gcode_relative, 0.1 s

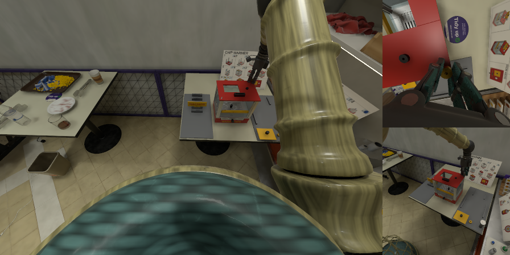R 898 -403 253, 1 1 -100, 86 -51 0, 20. Base. Camera 123 0 766, 58 1 -81, 1 -100 0

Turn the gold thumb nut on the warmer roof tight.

G91 G1 X0.0 Y0.0 Z0.0 A0.0 B0.0 C11.5 S34.6
